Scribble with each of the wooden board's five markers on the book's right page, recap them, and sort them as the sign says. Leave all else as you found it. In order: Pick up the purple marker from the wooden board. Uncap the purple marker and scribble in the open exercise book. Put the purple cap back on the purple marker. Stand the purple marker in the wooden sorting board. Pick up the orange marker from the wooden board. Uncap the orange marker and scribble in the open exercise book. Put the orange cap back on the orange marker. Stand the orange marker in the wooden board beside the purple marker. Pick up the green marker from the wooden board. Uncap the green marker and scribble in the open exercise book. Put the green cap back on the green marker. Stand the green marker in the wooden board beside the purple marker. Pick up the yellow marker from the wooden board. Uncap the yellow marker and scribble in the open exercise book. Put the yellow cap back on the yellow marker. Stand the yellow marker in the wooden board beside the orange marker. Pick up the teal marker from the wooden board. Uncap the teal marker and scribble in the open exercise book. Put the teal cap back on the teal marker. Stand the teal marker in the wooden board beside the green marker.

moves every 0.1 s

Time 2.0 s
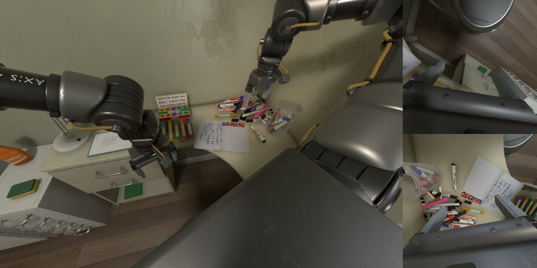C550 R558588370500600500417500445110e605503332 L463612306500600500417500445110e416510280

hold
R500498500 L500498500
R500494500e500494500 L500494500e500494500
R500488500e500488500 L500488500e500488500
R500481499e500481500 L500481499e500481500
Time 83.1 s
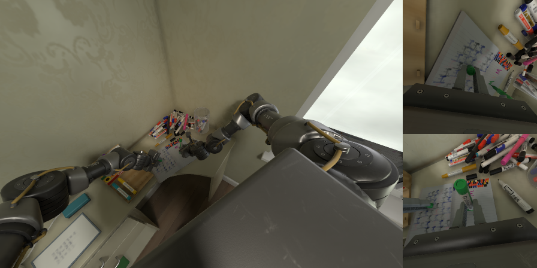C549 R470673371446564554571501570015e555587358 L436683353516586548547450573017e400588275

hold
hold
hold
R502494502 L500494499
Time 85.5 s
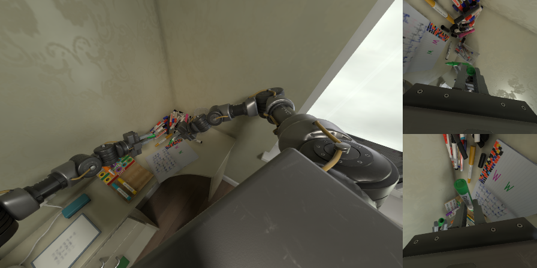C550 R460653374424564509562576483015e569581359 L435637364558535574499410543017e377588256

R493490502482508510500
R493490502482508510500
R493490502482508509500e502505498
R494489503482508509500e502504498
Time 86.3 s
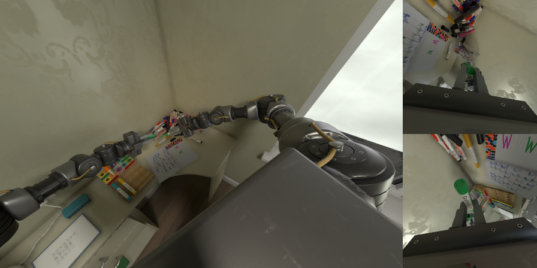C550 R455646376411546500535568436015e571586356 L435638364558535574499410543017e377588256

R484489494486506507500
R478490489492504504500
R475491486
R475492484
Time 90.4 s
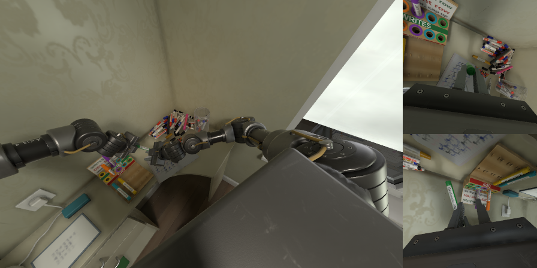C550 R428652340421556523494531405027e546608346 L416641350491584553552458575017e384555272

R485513477492512497500 L487499488491497519500
R485514476492512497500 L487499488491497519500
R485514476491512496500 L486499488491496519500
R485514476491511496500 L484499488492496519500
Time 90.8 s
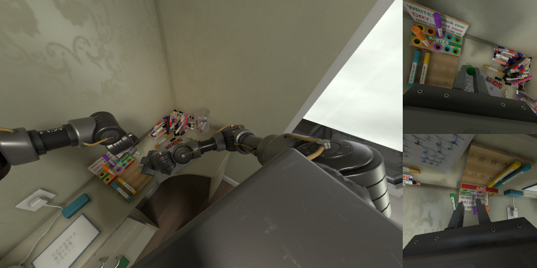C550 R422658332427563529480521404027e535614339 L411640345467584543556481580017e394551280

R485514476491511497500 L479502494492496518500e530500517
R486514476492511497500e474514476 L469508504494497515500e524506512
R486512478492511497500 L463513514496498511500
R487513480493510497500 L461517519499499507500
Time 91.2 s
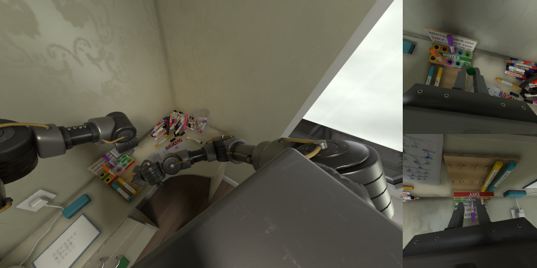C550 R416663322435569531467511406027e525620330 L400643346449579534555499584017e403553285

R489507486495508498500 L468513519
R493506489496505498500 L478511514
R497503494 L489505508
R500501498499501500500 L496502504501500500500
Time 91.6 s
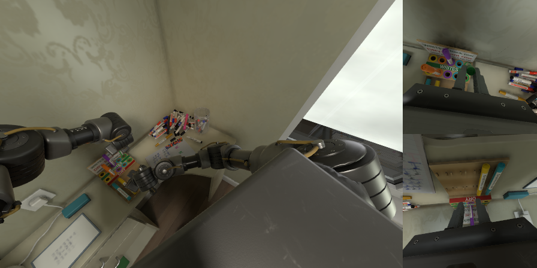C550 R413666318439572532460506409027e521622324 L391647352447577534555501584017e404557285

hold
hold
hold
hold
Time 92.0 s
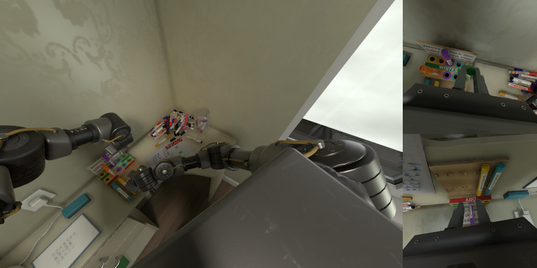C550 R413666318439572532459506409027e521623324 L390647352446577535555500584017e403558284

L500499499
hold
hold
hold
L501504500
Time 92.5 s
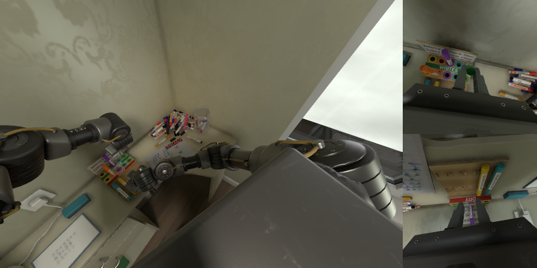C550 R413666318439572532459506409027e521622324 L390647352446577535555500584017e403558284

L502507499
L502509499
L501507500
L501505499
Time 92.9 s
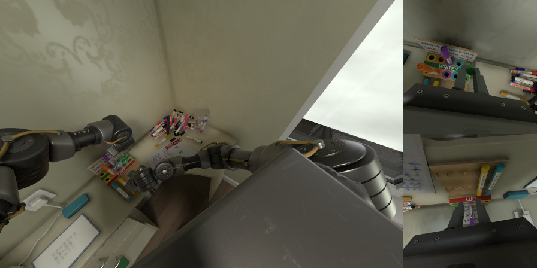C550 R413666318439572532459506409027e521622324 L390650352446577535555500584017e404560284

L502503498500500499500
L502502499499500498500
L499501501498500496500
L495501503495500492500
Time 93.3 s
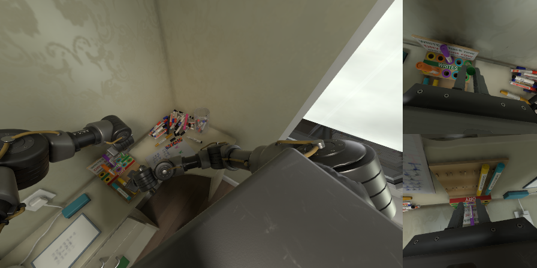C550 R413666318439572532459506409027e520622324 L390651352449579534554500584017e404560284

L490501506492500489500
L488502508491500486500
R499500499 L487502508491500486500
R497502496499502500500 L488503508492500487500
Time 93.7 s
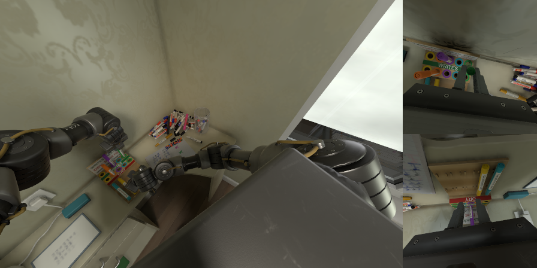C550 R413666318439572532459506409027e521622324 L386652355463590524554500584017e404561284

R495504491498504499500 L490505507493500490500
R490508484496508499500 L493508505495500493500
R487511479494511499500 L496510503498500495500
R487511480494510499500 L498510501
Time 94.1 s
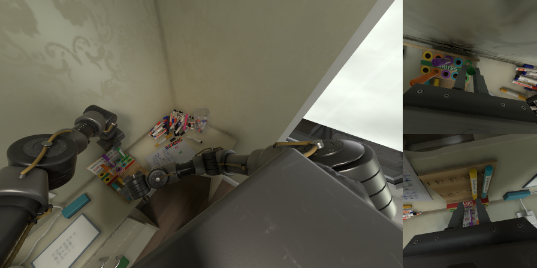C550 R409669312443575534449501414027e515624318 L383655356472594518554500584017e413568287

R491507485496507499500 L498509500500500499500
R495503493498504499500 L499506500
hold
L501500501500500501500
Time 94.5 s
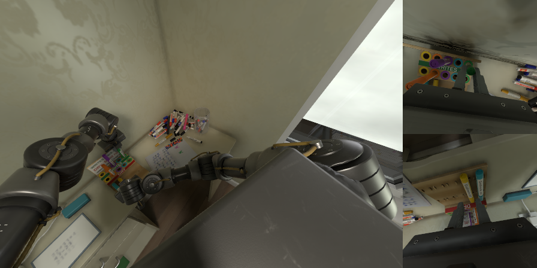C550 R407671309446577535445499416027e511625314 L383657357473594518555500584017e416571287

hold
hold
hold
hold
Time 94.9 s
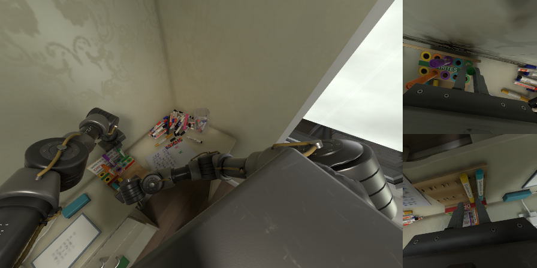C550 R407671309446577535445499416027e511625314 L383657357472594518555500584017e417571287

R497505503 L500499500500500500510
R493511505 L500499500500500500506
R486520509
R481526511
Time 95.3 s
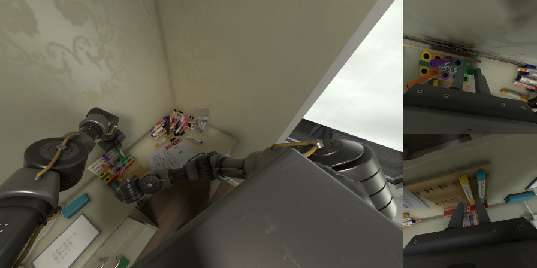C550 R403676312446577535445499416027e509624313 L383657357472594518555500584023e416571287

R482527512e481492493
R486522508
R492514505 L501496499
R496508502500500500473 L503490498
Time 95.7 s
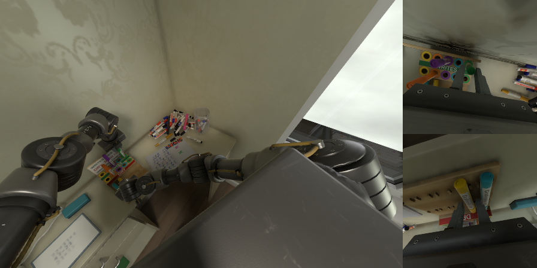C550 R399684315446577535445499416027e502622310 L383656356472594518555500584023e416571287

R498503501 L505480497
L506475496
L505476497
L504483497
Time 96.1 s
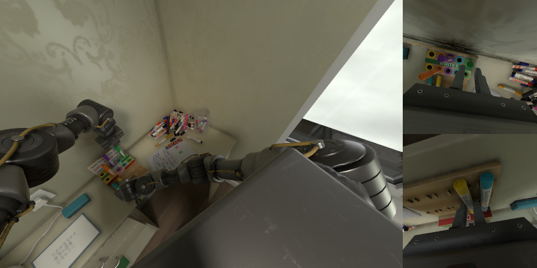C550 R398684315446577535445500416015e502621310 L385648356472594518555500584023e407561286

L503492498
L501497499
hold
hold
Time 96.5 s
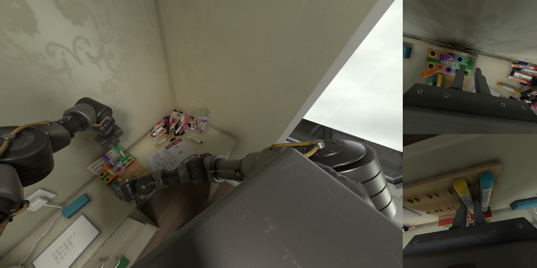C550 R398684315446577535445499416015e502621309 L385647355472594518555500584023e406559285

R502494499 L502500500502500498511
R504486499 L505500500504500497500
R509474504503497501500 L509498500508500494500
R514466511506493502500 L513496501512500491500
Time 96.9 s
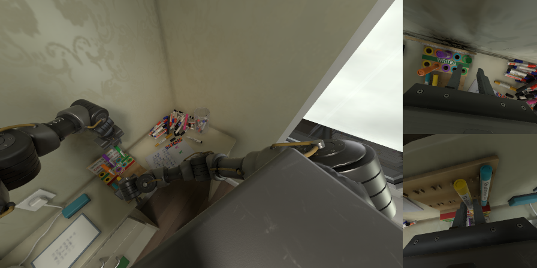C550 R400678316445575535447501415015e504622312 L388646355477594525554491583034e400558283

R520466522509488503500 L516494501515500488500
R523471529511485504500e535489545 L518494501516500487500
R525477534512483504500e537483547 L519494501516500487500
R525479534512483504500e537480545 L518494501516500487500
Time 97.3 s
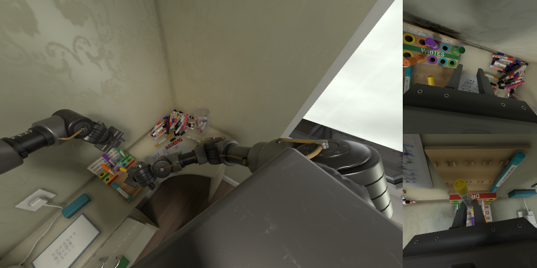C550 R409667326434567534465512407015e517618328 L394644356492589544551466579034e384558272

R524480534512483504500 L518494501516500486500
R524480533512483504500 L518494500515500485500
R525479533513482504500 L519493500514501485500
R525480533512483504500 L519493500513502484500
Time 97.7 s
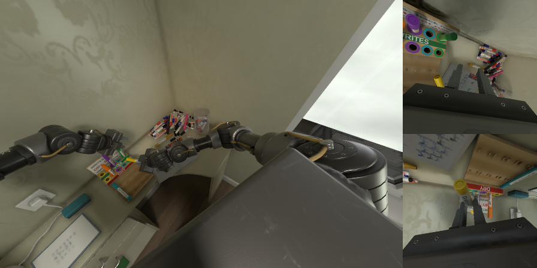C550 R419658339424559528486527405015e532610342 L402641356509579560542442570034e373563261

R525480533513483505500e538474527 L520493499512503483500
R525480533512483505500 L519492499511503483500
R525480532513482504500 L519493498510503482500
R525480532512483504500 L518492499510504482500
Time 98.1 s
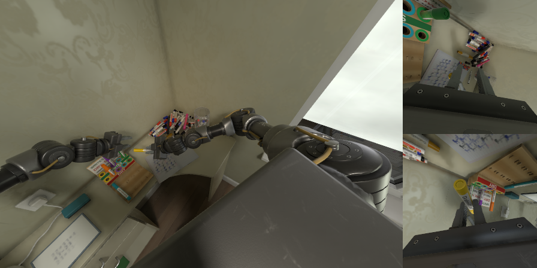C550 R429651352415550518506542410015e546600352 L409638355528566570529425559034e368571252

R526480533513483504500 L519492498509505482500
R526481532512483504500 L519492498508505482500
R525481531512483504500 L519492498508505481500
R523482529511484504500e521476509 L519493499508505481500
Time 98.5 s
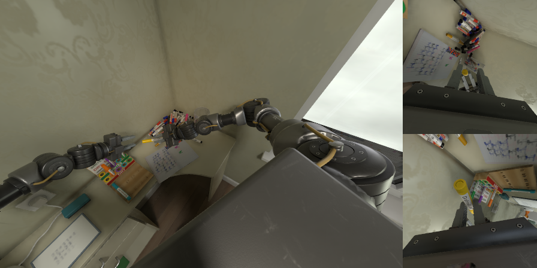C550 R438643364410543506522557421015e558591356 L416635355547549574512414549034e366580246

R518486522509488503500 L523495502507505483500
R512490515506492502500 L526497507506504486500
R506496506503496501500 L525501509504502491500
L519503509
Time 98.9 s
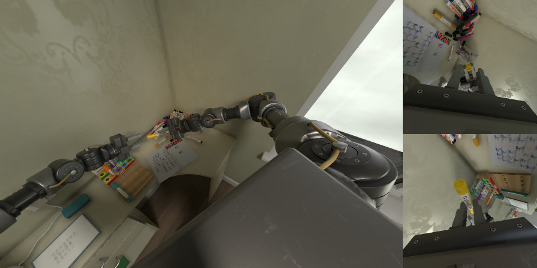C550 R443640369409541500528563428015e563585358 L425635357557535575500410543034e370588247

L511503506
hold
hold
hold
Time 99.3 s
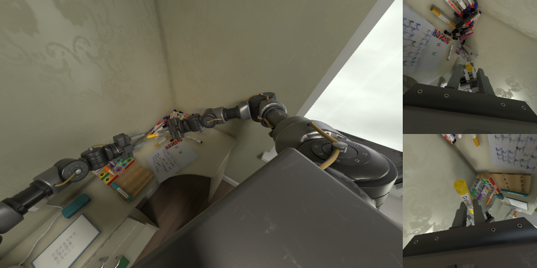C550 R443640369409541500528563428015e563585358 L427635358557535575499410543034e372589248

hold
hold
L503500502
L508502505
L515504510
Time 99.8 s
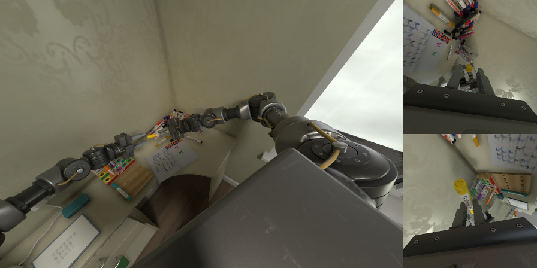C550 R443640369409541501528563428015e563585358 L429636360557535575500410543034e373590249

L520506513
L519505512500501499500
L514503508
L506501504
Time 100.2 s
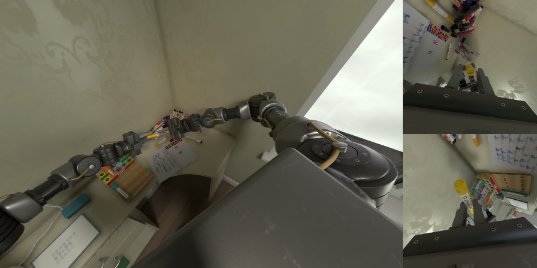C550 R443640369409541500528563428015e563585358 L435637364558534574499410543034e378592254

hold
hold
L500500499500499500466
hold
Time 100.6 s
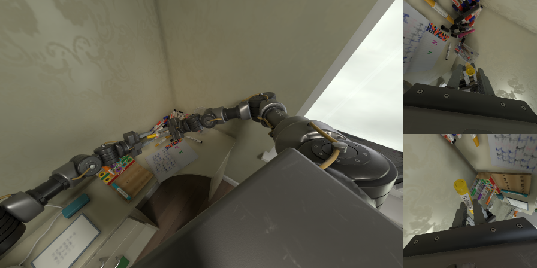C550 R443640369409541501528563428015e563585358 L435638364557534574499410543033e378592254

hold
hold
hold
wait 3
R504501502
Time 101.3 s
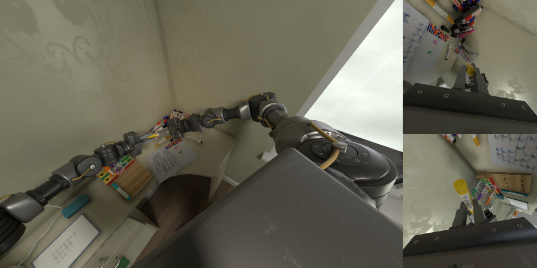C550 R443640369409541500528563428015e563585358 L435638364557535574499410543017e378592254

R509503506
R516505511
R524508516501500499500
R529509517503498498500 L498499499500501500500
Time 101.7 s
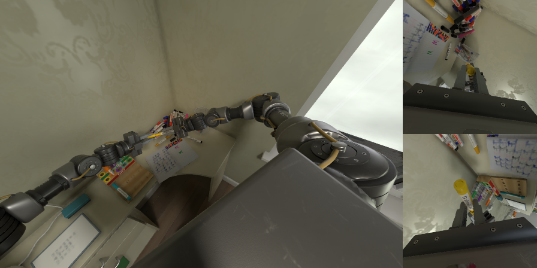C550 R449642373409541500528564428015e567585357 L435637364557534575499410543017e378592254

R529511516507497496500
R522512509512495494500
R513511502515493492500
R506511496517492491500 L500503499499500501500
